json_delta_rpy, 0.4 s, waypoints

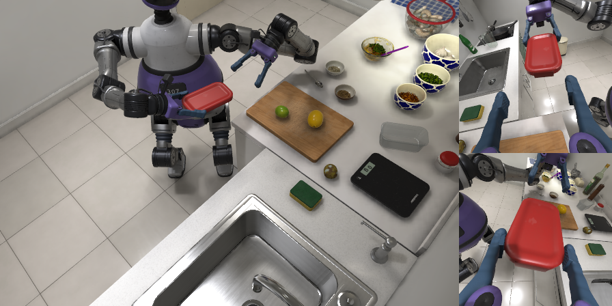R 491 143 250, -48 70 -53, 82 57 1, 97. L 380 322 266, 60 -65 -47, -72 -69 3, 100. Camera 1290 312 1083, -58 -5 -81, 0 100 -6

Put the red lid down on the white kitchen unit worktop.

{"right": {"position": {"x": 0.1, "y": -0.1, "z": 0.1}, "grip": 0.88}, "left": {"position": {"x": 33.2, "y": -66.7, "z": -23.9}, "rotation": {"roll": 0.7, "pitch": -1.8, "yaw": -9.0}}}
